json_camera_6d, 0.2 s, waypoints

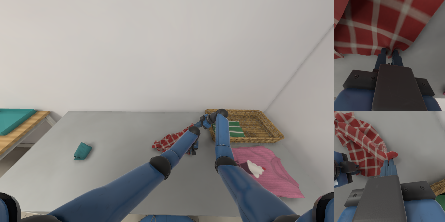R 227 118 868, -55 44 71, 30 -69 66, 2. L 166 304 837, -1 77 64, 97 15 -16, 19. Base. Head 0 42. Camera 1600, 0 -74 -67
{"right": {"position": [0.227, 0.118, 0.868], "rotation": [-0.779, -0.574, -0.253, 0.297, -0.692, 0.658], "gripper": 0.002}, "left": {"position": [0.166, 0.304, 0.837], "rotation": [0.222, -0.621, 0.752, 0.975, 0.150, -0.165], "gripper": 0.019}, "base": [0.000, 0.000, 0.000], "head": [0.000, 0.734]}

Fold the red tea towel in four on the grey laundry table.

{"right": {"position": [0.227, 0.118, 0.869], "rotation": [-0.777, -0.577, -0.251, 0.302, -0.692, 0.656], "gripper": 0.003}, "left": {"position": [0.164, 0.308, 0.839], "rotation": [0.222, -0.610, 0.761, 0.975, 0.152, -0.162], "gripper": 0.014}, "base": [0.000, 0.000, 0.000], "head": [0.000, 0.736]}
